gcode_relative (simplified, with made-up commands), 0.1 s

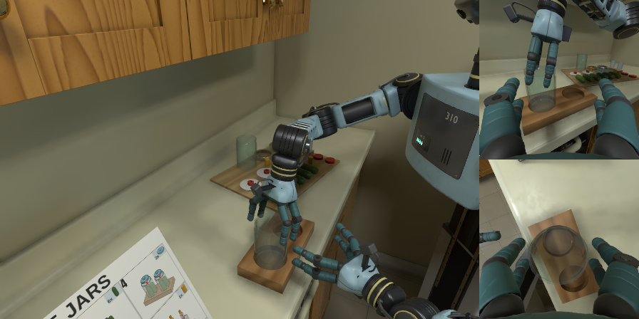R 510 60 138, 19 14 -97, 64 -77 1, 97, tips 19 -57 131, 19 56 131, -19 57 131, -19 -56 131. L 406 130 137, 53 -85 0, -85 -53 0, 112, tips 19 66 131, 19 -66 131, -19 -66 131, -19 66 131. Base. Camera 576 637 622, 1 -89 -46, -100 0 -3

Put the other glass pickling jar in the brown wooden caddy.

T1 G91 G1 X1.0 Y-9.3 Z8.1 A0.0 B0.0 C0.0 S100.2
